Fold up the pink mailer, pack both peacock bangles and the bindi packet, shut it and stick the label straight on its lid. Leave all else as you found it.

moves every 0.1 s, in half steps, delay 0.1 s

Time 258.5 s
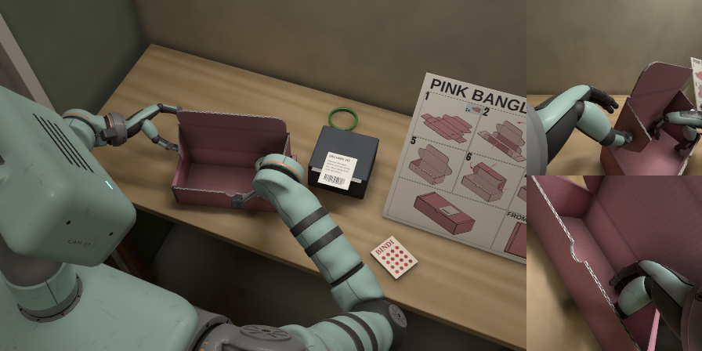C556 R491736400500600501482500598038t512513605i518564606m503564605e536710318 L451710417582552477466514407046t512491604i517433606m504433605e373729352

L524498504t500501500i500506500m500505500
Ri499502500m501502500 L518498504t500502500i500506500m500505500
L513498504i500507500m500505500
Rm501502501 L509498505t501500500i500507500m500505500
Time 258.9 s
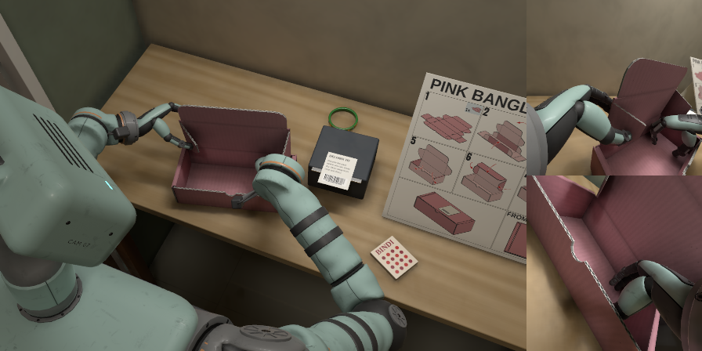C556 R491736400500600501482499598037t512515604i518564605m503564605e536710318 L456710417582552477465513407038t512490605i517440606m504439605e375728354

Rt502506500 L507498504i500507500m500506500
L505498504i500507500m500506500
L505498504i500507500m500506500
Li500507500m500506500
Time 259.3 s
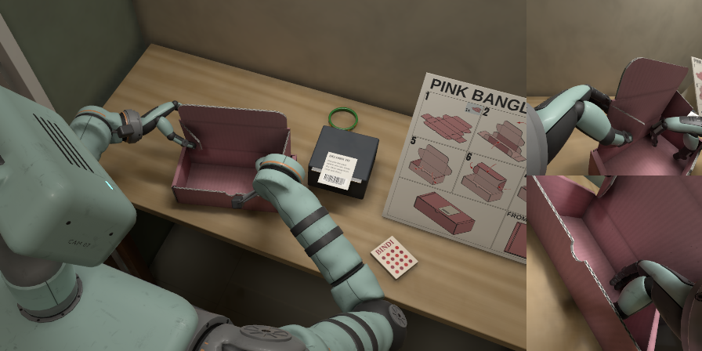C556 R491736400500600500482500598038t513515604i517565605m504565605e536710318 L457710418582552477466513407031t512491605i517448606m504446606e376728355

Ri500501501 L504498501i500508500m500506500
Rt502505500 Lm500506500
R503516499m499501501 Lm500506500
L502498501t501494500i500504499m500501499
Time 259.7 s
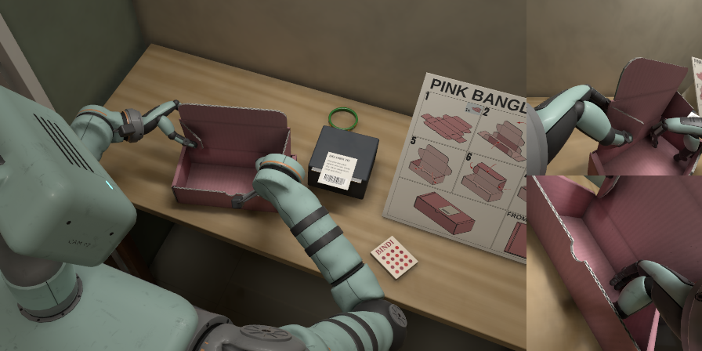C556 R491736400500600500482500598038t513515605i517565606m504565605e536710318 L458710419582552477466513407024t512491605i518456606m504453606e376728356

Ri501501500 Lt502483498i499509497m500503498
Lt502473495i499514493m500505496
Rt501505499 Lt503471492i498518490m500507496
Rt501504499 L500498500t502479493i499517490
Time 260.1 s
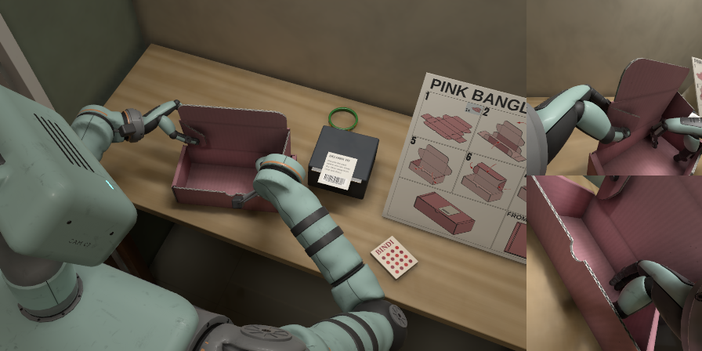C556 R491736400500600501482499598038t513515605i518565606m503565606e536710318 L458710419582552477466513407007t513480604i517462604m504458604e377728356

Rm500501500
Ri500501500 Lt501481493i498518489m500502499
Lt502476491i497521487m501507498
Lt502475491m501508498
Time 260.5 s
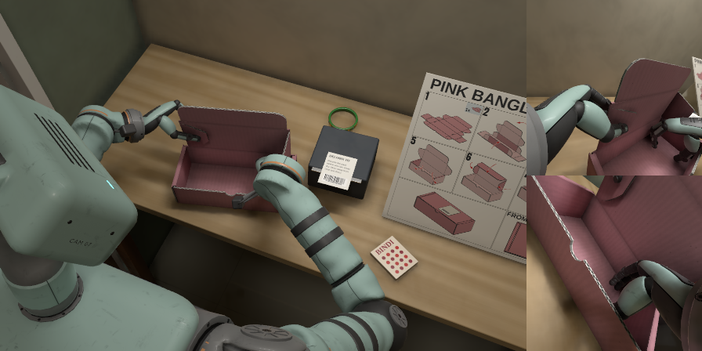C556 R491736400500600501483499598038t513514604i518565605m504565605e536710318 L458710419583552477466513407002t513477603i517462604m503462601e377728355

Li497520488
Lt501477492i497517490m501505498
R501490498t500501501i500504500m499505501 Lt500481495i498513493m501503499
R501446498t500500501i500505500
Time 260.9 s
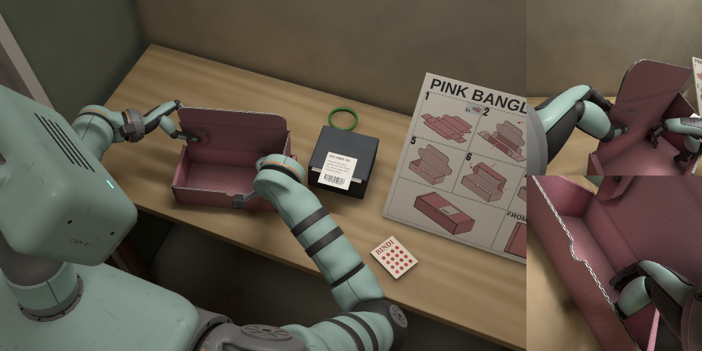C556 R491736400500600500483500598037t513515604i518565605m504565605e536710318 L458710419583552477466513407001t513478604i517464603m504465602e377728355

R501408490t499496501i500503500m500503500 L500498500t501479494m500504498
R499404470t499496500i499500500m501500499 Lt501476491i497515491m499506496
R499424445i500499500m501499499 Lt501473489i497516490m499507495
R501454416m500499500 Lt501472489i497517490
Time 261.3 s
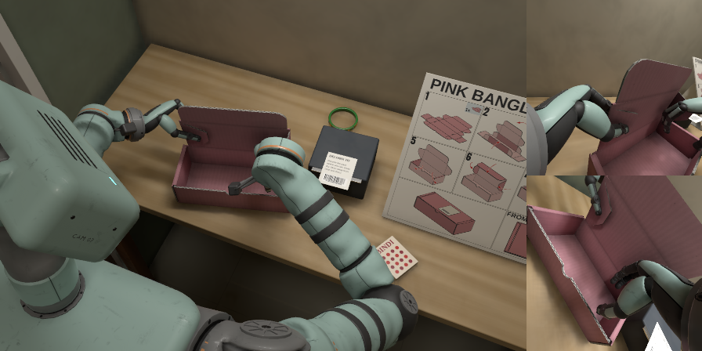C556 R491718396500600501483499599044t513513605i517569605m503569605e539705322 L458710419582552477466513407002t513478604i518464603m504464603e376728356

R512478420499492497500 Lt500479493i498513492m500506496
R532490454502478494500t500499500 Lt500482495i498512494m500505497
R547494480503470491500 Lt500481494
R551494487502468488500 Lm500506496
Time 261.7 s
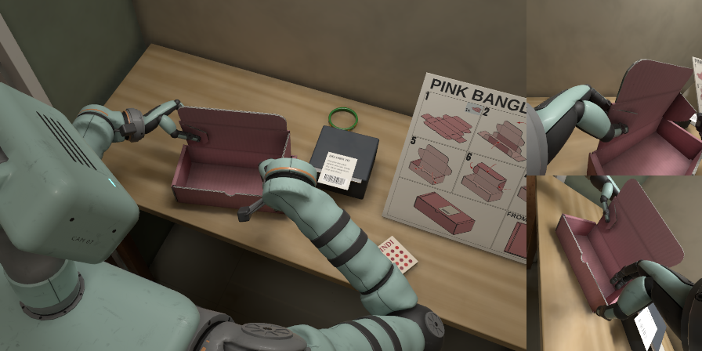C556 R497714383504600503469498595044t513511605i518568605m503568605e549701311 L458710419582552477466513407002t513479604i517463603m504464603e376728356

R551494487504468489500
R552494490504468489500e520490460
R556494502503472491500
R564492522503476491500
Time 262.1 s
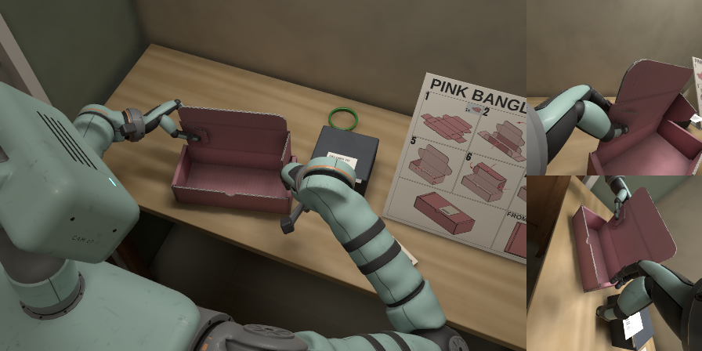C556 R508713382511599508449499586045t512511605i518568605m503568605e553698304 L458710419582552477466513407002t513478604i517464603m504464603e376728356

R567490546503486492500
R560488567501498496500
R549488580501506498500e487492559 Li498511494m500507495
R541490585501510498500e479496569
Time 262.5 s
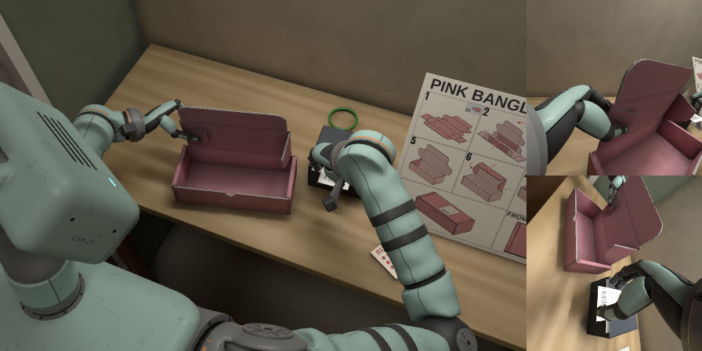C556 R524711396514599509443500582045t513511605i518568605m503568605e554694310 L458710419582552477466513407002t513478604i517463603m504464602e376728355

R531492591501510498500
R521494594503510499500 Lt500480493
R514496596503510499500 Lt500477492i497512494m501509494
R511496594503510499500 Lt501474490i497514492m501510493
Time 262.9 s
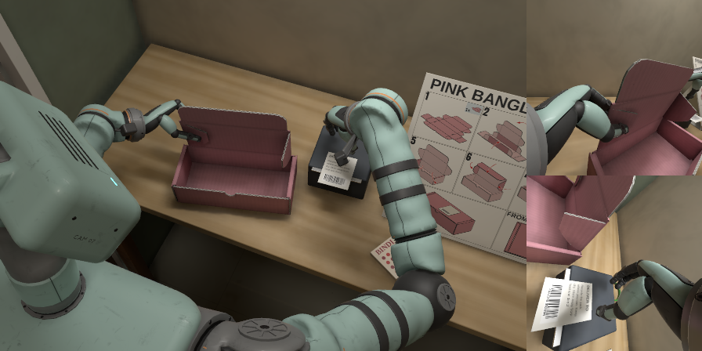C556 R530710414514599508449500586045t513511605i518568605m503568605e550692322 L458710419582552477466513407002t513479604i518463604m504465602e376728356

R508496596503510497500 Lt500475491i497513493m501509493
R510496596501510496500 L499498497t499481494i498509496m501507495
R509506592501508498500 Lt500478493i498510495m501508494
R508526583503508499500 Lt500479493
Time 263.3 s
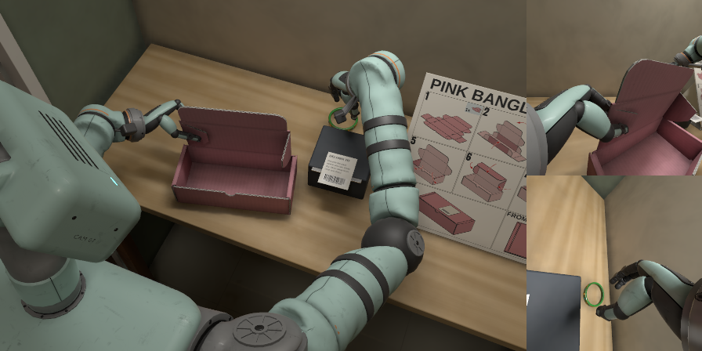C556 R533711436514599507454501589045t513511605i518568605m503568605e540684340 L458710419582552477466513407002t513479604i518464603m504465602e376728356

R504552558 Lt500477492i498512494m501509494
R500576525503504497500 Lt500474490i498513493m501510493
R499568504 Lt501472489i497514492m501511492
R497532497
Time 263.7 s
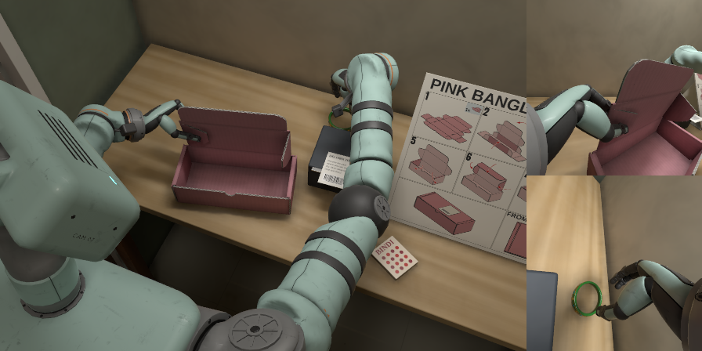C556 R534724446515599507458500591045t513511605i518568605m503568605e528679351 L458710419583552477466513407001t513478604i517464603m504465602e376728355

hold
R497496497 Li497513492m501511491
Lt500475491i498511494m501511492
R497510497t500494500i500505500m500506500 Lt499481494i498507496m501509493
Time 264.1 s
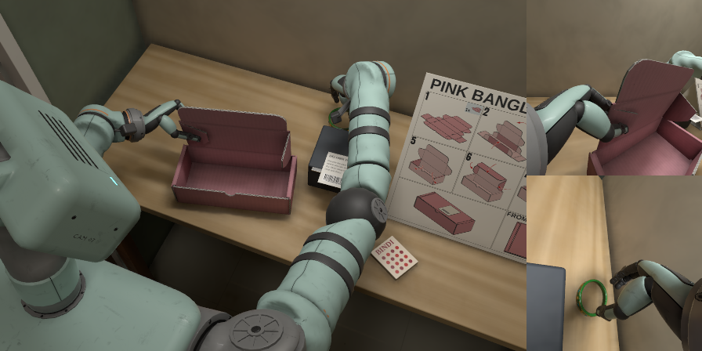C556 R534726447516599507458500591045t513511605i518568605m503568605e527681351 L458710419582552477466513407001t513478604i518464603m504465602e376728355

R496532492t500488500i500511500m500511500
R497542491t500484500i500516500m500516500
R498536493t500484498i500514499m500516499 Li497506497
R499522496i500508499 Lt499478493i496507497m501510493
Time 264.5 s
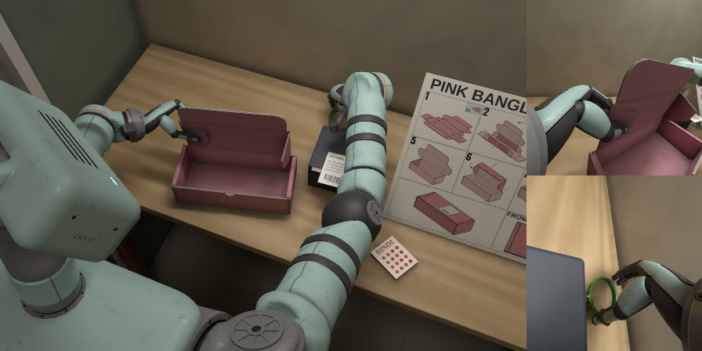C556 R533734446515599507458500591072t512497605i518582606m503581606e526683351 L458710419582552477466513407002t513479604i520464603m504465602e376728355

R499506496i500505499m500506500 Lt500475491i496509496m501511492
Lt499481494i496507497m501509493
hold
Li498508496
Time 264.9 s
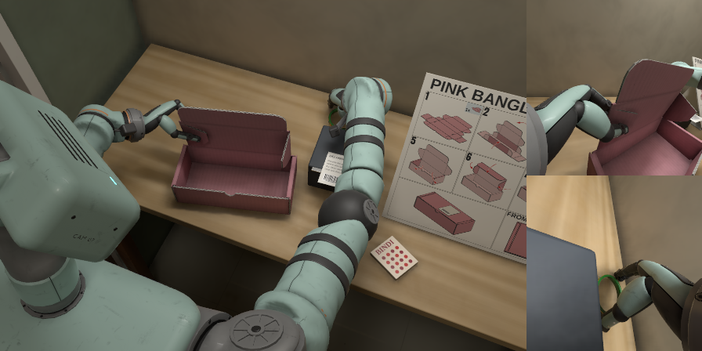C556 R534736446515599507458500591081t512490603i518589604m503590606e524683352 L458710419582552477466513407002t513479604i520464604m504465602e376728355

Li497507496
R497496495
R496494492 Lt499480494i499509496
Lt500477492i499511494m501511492
R498494493 Lt500474491i499513493m501512491
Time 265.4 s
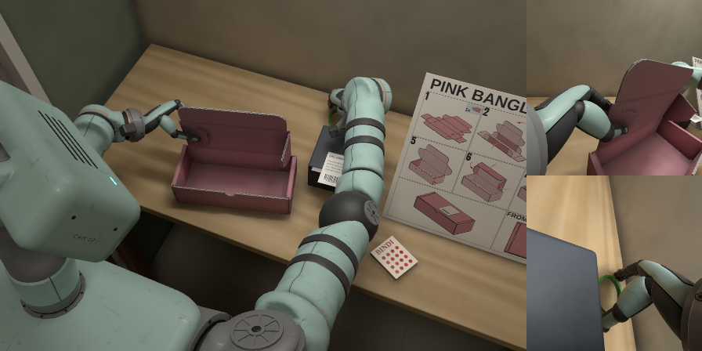C556 R533736445516599507458500591081t512490603i518589604m503590606e525684351 L458710419583552477466513407002t512478604i516463604m504465602e376728355

Lt501472489i498514492
Li498512493m501512490
R499496497
hold
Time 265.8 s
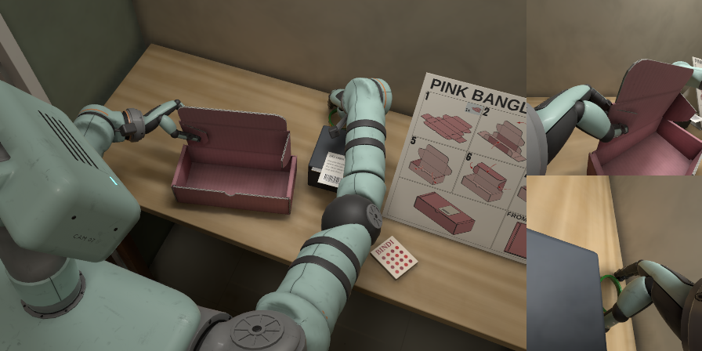C556 R533736445516599507458500591081t512490603i518589604m503590606e526684350 L458710419582552477466513407001t512478604i518464603m504465602e376728355

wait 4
Lt500473489i498511494m501513489
hold
hold
hold
Rt500503501i500499500m500499500
Rt500512502i500494501m500493500
Rt500517501i500489501m500488500
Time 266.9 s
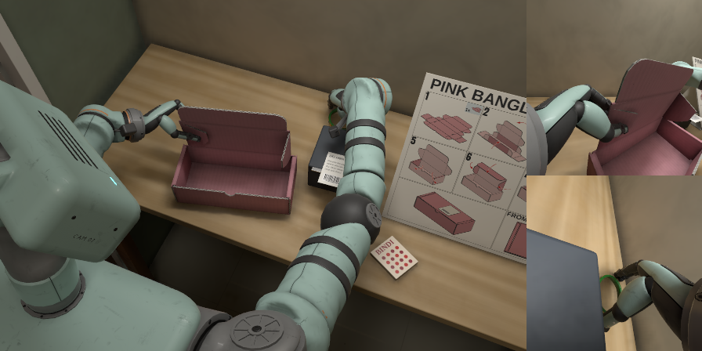C556 R533736445516599507458500591081t512491603i518588605m503589606e525684351 L458710419583552477466513407001t512478604i518463603m504464602e376728355

Ri500486501m500489500 Lm502514488
Rt500509500i500488500m500489500
Rt500501500i499500500m500501500
Rt501508500i499499500m500501499
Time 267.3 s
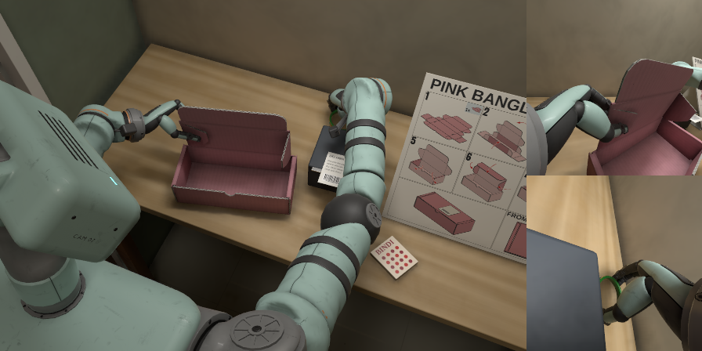C556 R533736445516599507458500591062t512503604i518577605m503577606e525684351 L458710419583552477466513407001t512478604i518463603m504465602e376728355

Rt501515500i500496501m501500500
Rt501515500i500492501m500496500
Rt500514499i500489500m500494500
Rm500493500
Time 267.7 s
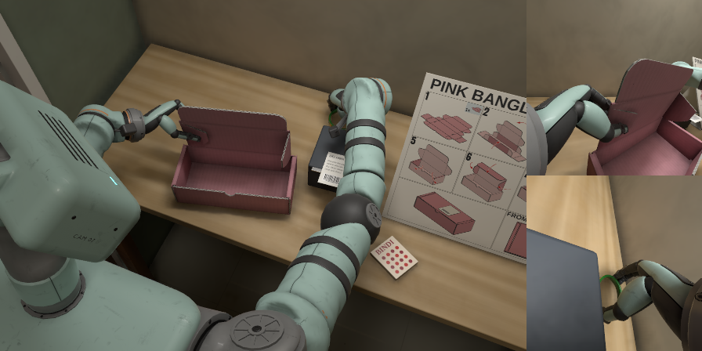C556 R533736445516599507458500591060t513507605i518579605m503579605e525684351 L458710419583552477466513407001t512478604i518463603m504465602e376728355

hold
Rm500495500
hold
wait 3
R499490496
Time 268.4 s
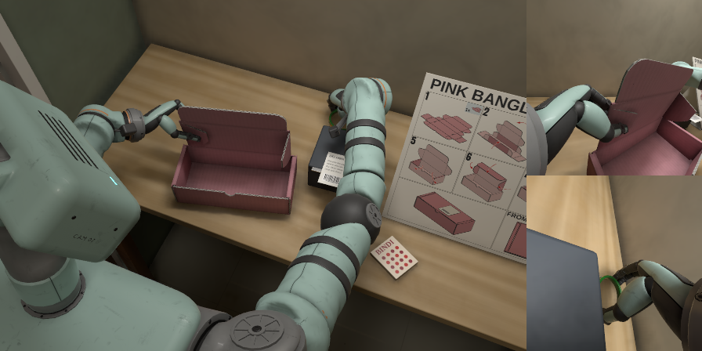C556 R533736445516599507458500591060t512505604i518577605m503578605e525684351 L458710419583552477466513407001t512478604i518463603m504465602e376728355

R499480496
R497462497
R499444497
R499452496
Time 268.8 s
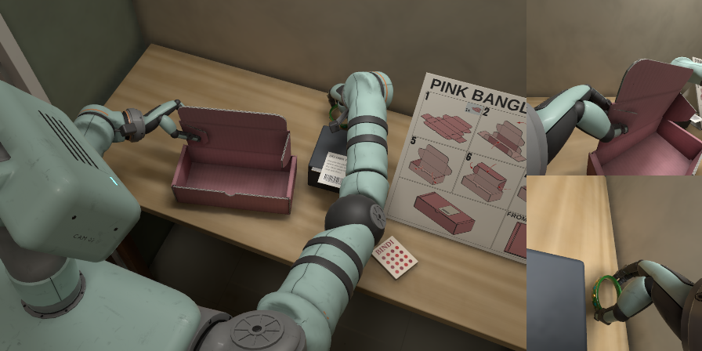C556 R533730445516598507458500591060t512506604i518578605m503578605e527683350 L458710419583552477466513407001t512478604i518463603m504465602e376728355

hold
Lt499476491i498510495m501513490
R499496497 Lt499473490i498512494m502513489
hold
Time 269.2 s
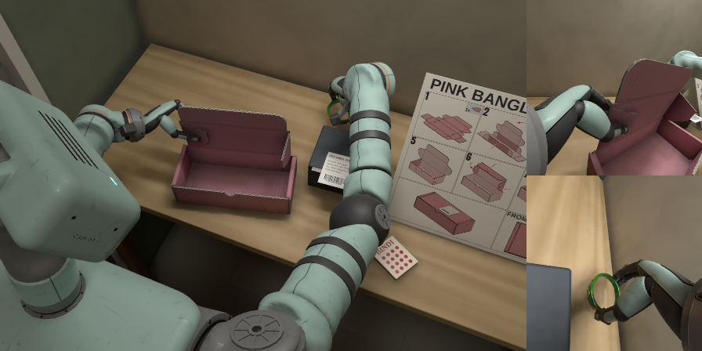C556 R533726445516599507458500591059t512506604i518578605m503576605e529682349 L458710419583552477466513407001t512478604i518463604m504465602e376728355

Rt502515499m501498500 Lm502514489
Lt499482494i499508496m501509493
Lt500495499i500502499m500502498
Lt500501500i500499500m500499500
Lt500501500i500499501m500498500
Lt500502500i500498501m501498500
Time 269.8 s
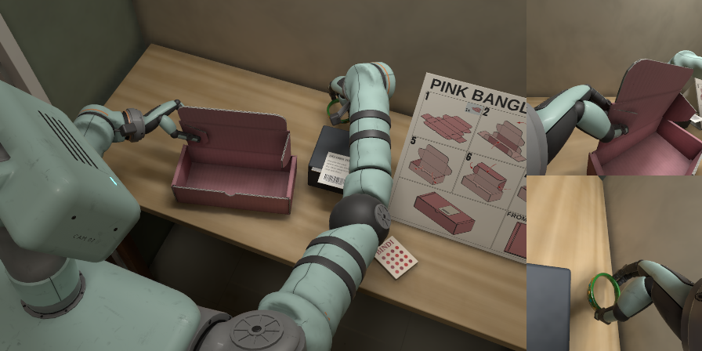C556 R533726445516599507458500591059t513506604i518578605m504576606e529682350 L458710419583552477466513407005t513480604i517462604m503463602e376728355

Lt500502500m500498500
Lt500505500i501489502m500489502
Lt500509500i501479500m500484502
Lt500514500i501471498m500477503
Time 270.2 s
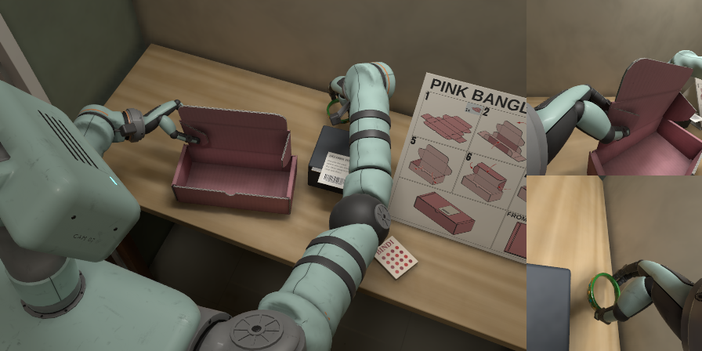C556 R533726445516599507458500591059t513506604i518578605m504576606e529682350 L458710419582552477466513407012t513483604i517458605m504459602e376728355

Li500479497
Lt500504500i500490499m500488501
Li500499501
Lt500498500i500502501
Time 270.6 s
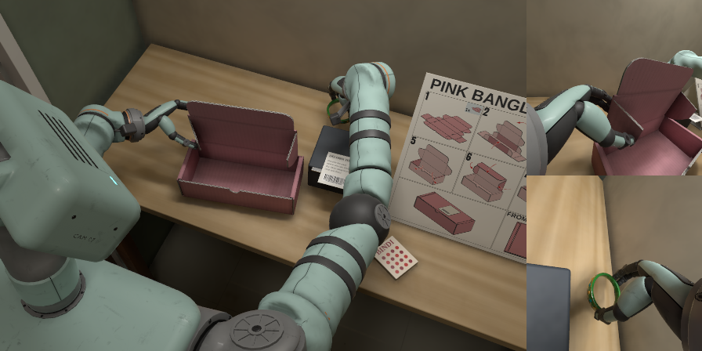C556 R533726445516599507458500591059t513506604i518578605m504576606e529682349 L458710419582552477466513407048t513496604i518433604m504437605e376728355

hold
hold
L497498497
L496498494
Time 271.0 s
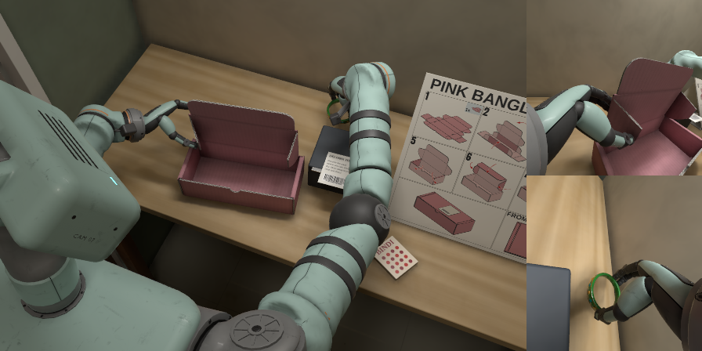C556 R533726445516599507458500591059t513506604i518578605m504576606e529682349 L458710419582552477466513407047t512494604i518434605m504434605e376728355

L494498494
L488498492
L480498489
L473498491t500499500
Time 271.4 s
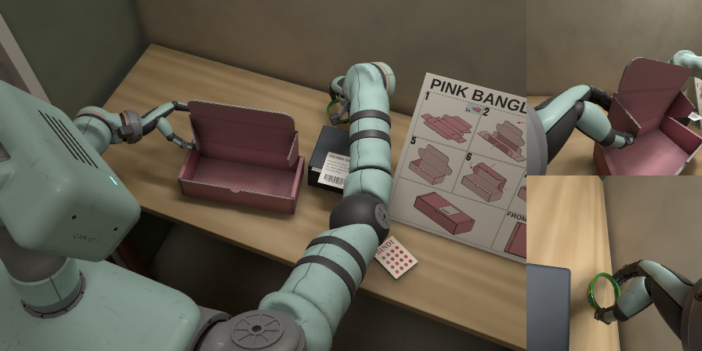C556 R533726445516599507458500591059t513506604i518578605m504576606e529682349 L457710418582552477466513407047t512494604i518434605m504434605e375728354

L466498499t500497500
L457498509497500503500t500496500
L434496520484500509500t500495500
L425496523480500516500t500495500e439468543
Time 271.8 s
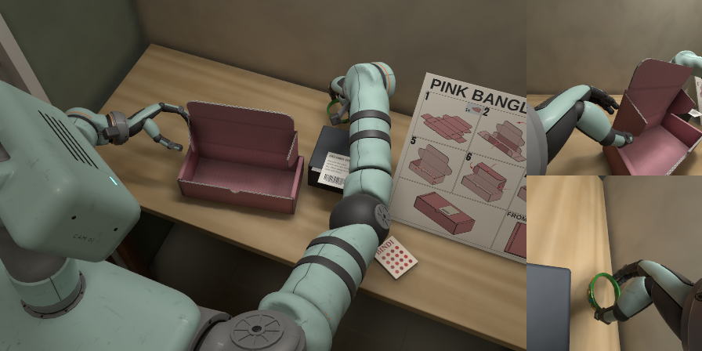C556 R533726445515599507458500591059t513506604i518578605m504576606e529682349 L449710418582552477466512407045t513492604i518434605m504434605e368728354

L442496508494504525500e452470537
L465498492506508532500
L478498484513512532500
L483496482515514530500
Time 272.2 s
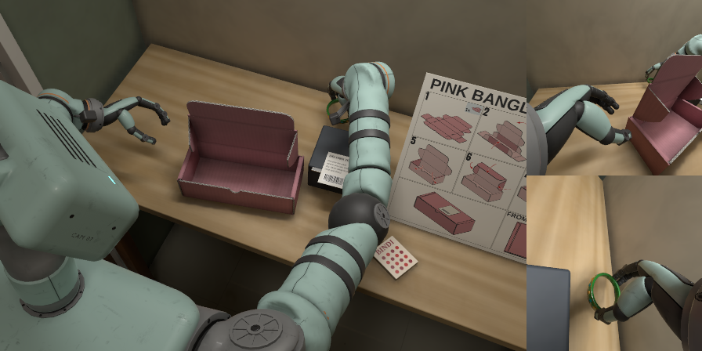C556 R533726445516599507458500591059t513506604i518578605m504576606e528682350 L435711420569567471462500408040t513487604i518434605m504434605e354720363

L487498483515514530500
Rt503514499i499489501 L489498484516516528500
L491498482516518528500e489476528
L493498483513516523500
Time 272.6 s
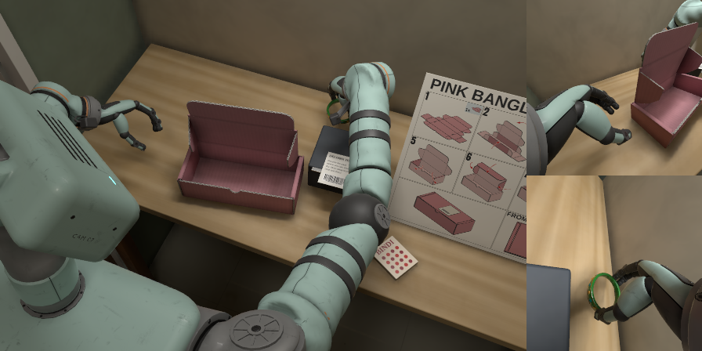C556 R533726445516599507458500591059t514506604i518578605m504576606e528682350 L432712416548584474451501413040t513487604i518434605m504434605e349714369

L497498489506508513500
Rt500514499
hold
hold
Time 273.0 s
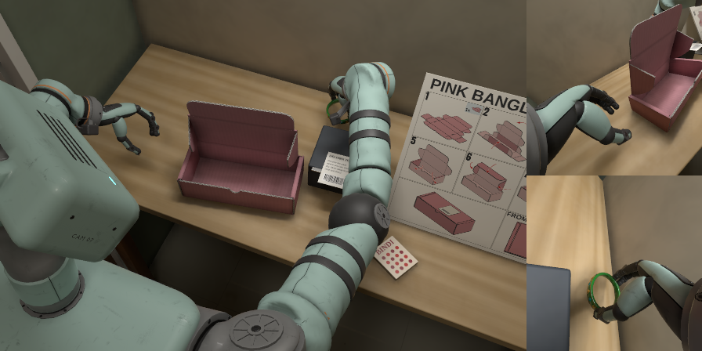C556 R533726445516599507458500591059t514506604i518579605m504576606e528682350 L431712415539589476446500416040t513487604i518434605m504434605e349712370

hold
R499496496
L499496496
hold
L501496496
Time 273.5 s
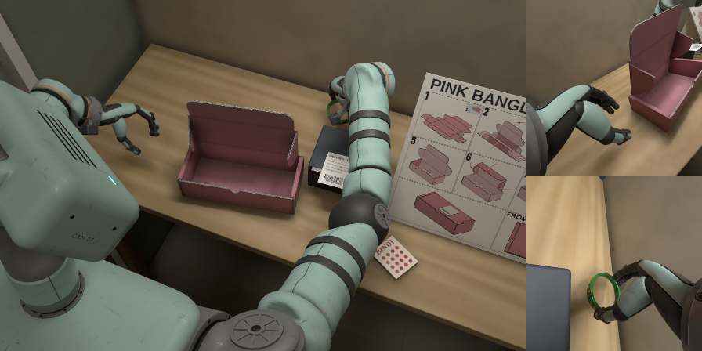C556 R533726445516599507458500591059t514506604i518579605m504577606e528682349 L431712415539589475446500416040t513487604i518434605m504434605e349712370

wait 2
L499496497
Rt499514499 Le520514496
Le542532487
Le556538483
